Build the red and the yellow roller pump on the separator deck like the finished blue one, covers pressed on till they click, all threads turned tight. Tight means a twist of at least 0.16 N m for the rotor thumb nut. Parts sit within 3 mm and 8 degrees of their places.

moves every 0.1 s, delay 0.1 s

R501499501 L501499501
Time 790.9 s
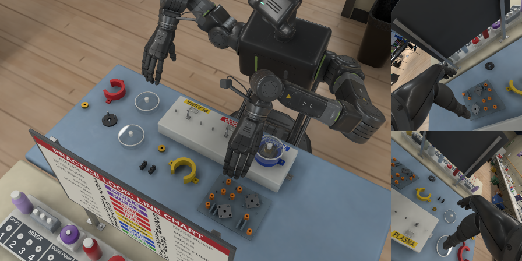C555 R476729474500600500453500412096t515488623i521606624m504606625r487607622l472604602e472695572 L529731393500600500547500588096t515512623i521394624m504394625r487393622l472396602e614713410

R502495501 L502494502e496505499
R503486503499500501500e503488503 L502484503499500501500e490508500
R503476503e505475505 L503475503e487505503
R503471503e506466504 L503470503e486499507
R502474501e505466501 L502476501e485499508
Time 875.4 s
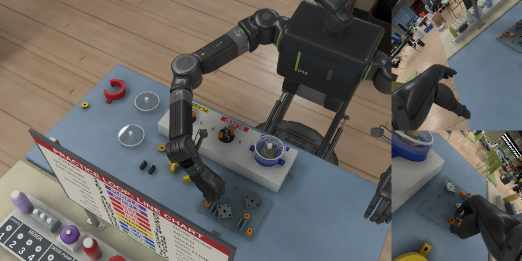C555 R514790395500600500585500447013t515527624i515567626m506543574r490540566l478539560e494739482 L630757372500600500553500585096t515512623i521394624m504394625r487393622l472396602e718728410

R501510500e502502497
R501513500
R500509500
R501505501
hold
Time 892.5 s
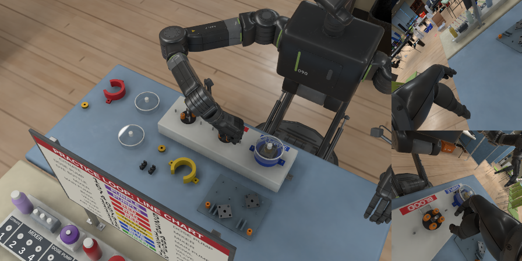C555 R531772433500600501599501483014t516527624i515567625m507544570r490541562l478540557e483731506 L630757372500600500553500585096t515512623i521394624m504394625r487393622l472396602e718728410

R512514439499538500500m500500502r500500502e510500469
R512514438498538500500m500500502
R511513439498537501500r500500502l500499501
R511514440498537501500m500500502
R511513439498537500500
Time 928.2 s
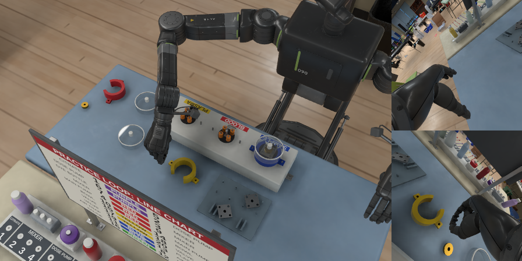C555 R476784428500600500473500404014t515527624i515567625m506544566r490541558l479541553e481732529 L630757372500600500553500585096t515512623i521394624m504394625r487393622l472396602e718727410

R553477527500466500500
R554478527500466499500
R554478527501466499500
R554478527501466499500
R554478527501466499500e500493505
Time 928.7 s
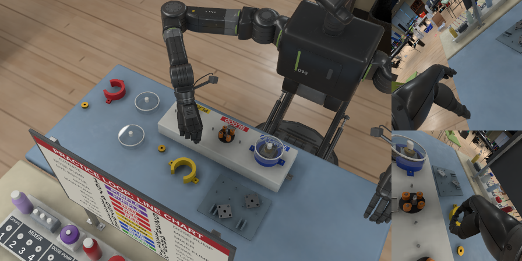C555 R503773441499600500532500405014t515527624i515567625m506544565r490541558l479541553e482729540 L630757372500600500553500585096t515512623i521394624m504394625r487393622l472396602e718727410

R554481527500466499500
R554488527500465499500
R550501525501468499500
R540519520501475499500
R526529514501483499500
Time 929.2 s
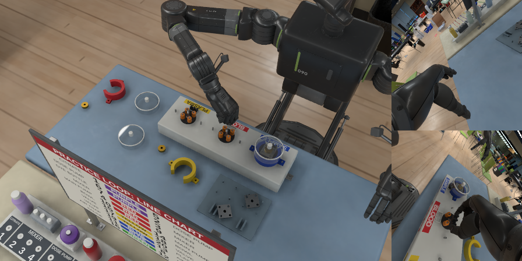C555 R529769454499600500578500438014t515527624i515567625m506544565r490541558l479541553e482727540 L630757372500600500553500585096t515512623i521394624m504394625r487393622l472396602e718728410

R513529507500491499500
R504520503500497500500
hold
hold
hold
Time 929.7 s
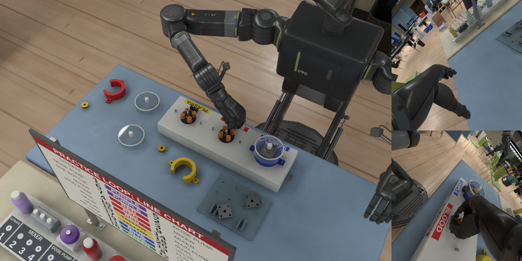C555 R534779457500600500585500448014t515527624i515567625m506544565r490541558l479541553e482731538 L630757372500600500553500585096t515512623i521394624m504394625r487393622l472396602e718728410

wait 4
R500501500
R499503500
R499504501t500508498
R500504501
R500504501
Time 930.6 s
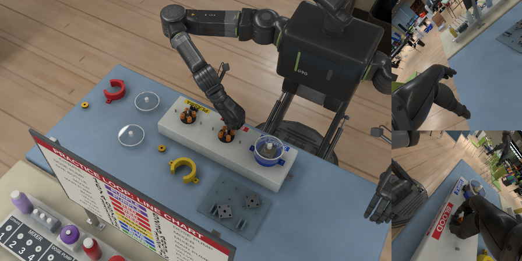C555 R534781457500600500585500447014t515527624i515567625m506544565r490541558l479541553e482732538 L630757372500600500553500585096t515512623i521394624m504394625r487393622l472396602e718728410

R500505501
R500504500
hold
R500499501
hold
hold
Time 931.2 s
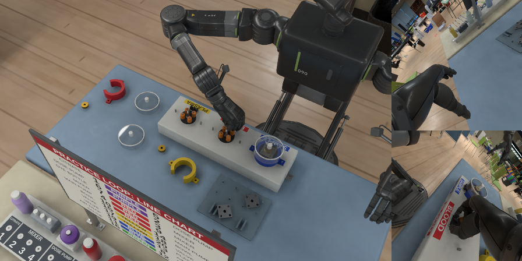C555 R534782457500600500585500447014t515526624i515567625m506544565r490541558l479541553e482732538 L630757372500600500553500585096t515512623i521394624m504394625r487393622l472396602e718728410

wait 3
Rt500506499i501494499
Rt500502500i500498500
Rt500499500i500501500
Rt500499500i500501500
Rt500498500i500502500
Rt500498500i500502500
Rt500497500i500503500
Rm500500502r500500502l500500502
Rm500499505r500500503l500498503
Ri500501500m500500506r500500504
Rm500500506r500500504l501498503
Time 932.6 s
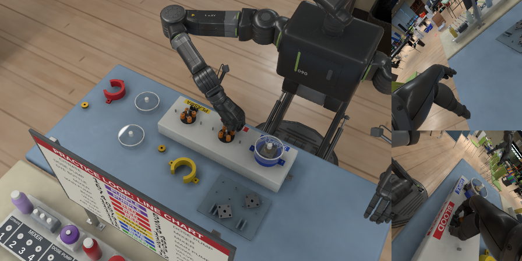C555 R534782457500600500585500447021t515522624i515572626m506544568r490541560l478540555e482732538 L630757372500600500553500585096t515512623i521394624m504394625r487393622l472396602e718728410

R501497500m500500502
R501494500m500500502
R500494501m500500502r500500502l500500502
R500497501
hold
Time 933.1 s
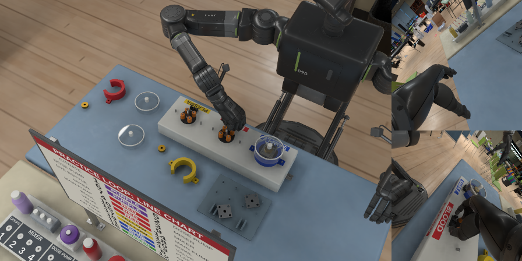C555 R534781457500600500585500447022t515522624i515572626m506543573r490541564l479538558e482732538 L630757372500600500553500585096t515512623i521394624m504394625r487393622l472396602e718728410

Rr500499501l500501501
hold
Rt500499500i500501500
Rt500493501i499509501
Rt500481501i499520501
Rt500472500i500528499
Rt501474498i501523497
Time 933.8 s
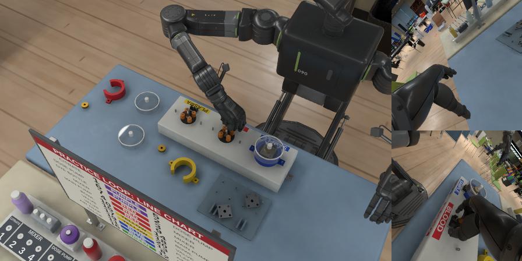C555 R534781457500600500585500447034t515514625i514582627m506543574r490540566l479539560e482732538 L630757372500600500553500585096t515512623i521394624m504394625r487393622l472396602e718728410

Rt501484497i501513497
hold
hold
hold
R499494491500503500500t500506501i500498500
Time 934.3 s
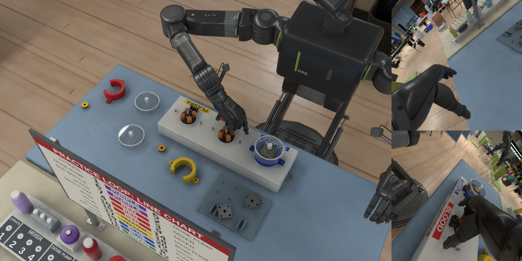C555 R534781457500600500585500447071t515488623i515605624m506543574r490540566l479539560e482732538 L630757372500600500553500585096t515512623i521394624m504394625r487393622l472396602e718728410

R497489479499507501500t500512501i500493501
R496484466499511503500t500514500i500488501
R495484457499515503500t500512496i500485497
R494489449499517504500t500512489i500486490
R494498444500519504500t499506493i500492491e501496453
